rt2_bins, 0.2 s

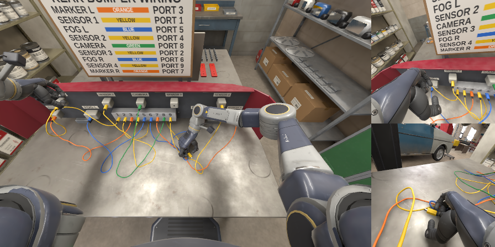R 395 -23 797, -33 -18 -93, -50 87 1, 15, tips 17 26 106, 18 68 106, 6 43 74, -10 40 66, -21 39 59. L 472 447 1104, 19 -33 -93, -87 -50 0, 15, tips 18 -26 106, 17 -69 107, 6 -44 74, -10 -41 66, -22 -40 59. Base. Head 0 52. Camera 107 2 1436, 61 0 -79, 0 -100 0

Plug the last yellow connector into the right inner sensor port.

0 128 128 128 128 128 128 225 128 131 127 128 126 129 128 128 128 128 128 128 128 128 128 128 128 128 128 128 128 215 128 128 128 128 128 128 128 128 128 128 128 128 128 128 128 128 128 128 128 128
